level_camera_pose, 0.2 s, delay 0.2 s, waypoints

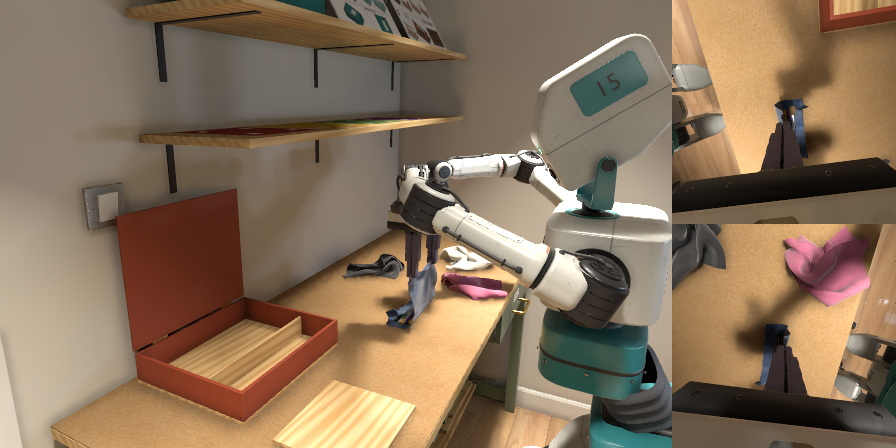R 279 450 1345, -3 100 -3, 87 1 -50, 2. L 199 439 1204, 1 100 4, -87 -1 50, 2. Base. Camera 596, 0 25 97, 100 1 0
R570612586497600497587501450002 L550610551501600504413499550002 B500500500

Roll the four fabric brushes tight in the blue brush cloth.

R567612588495600499587504450000 L546609553499600505413497550001
